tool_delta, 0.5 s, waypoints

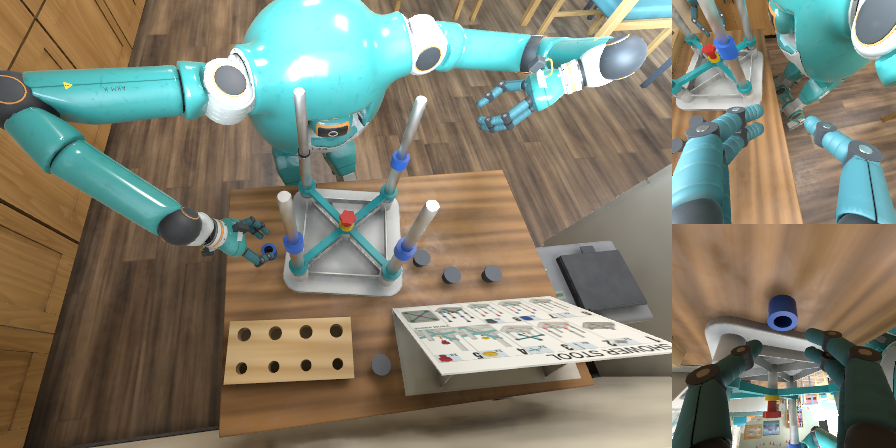R -150 719 298, 51 84 21, -39 1 92, 47, tips 0 -33 146, 12 31 147, -12 31 147. L 363 507 548, -73 67 10, 12 -1 99, 45, tips 0 32 145, 12 -30 146, -12 -30 147. Base. Camera 787, 3 89 45, 100 -4 0

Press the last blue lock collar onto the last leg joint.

R521499531500500500489t500509500i500491500m500491500 L500499500500500501501t500500500i500500500m500501499 B500500500
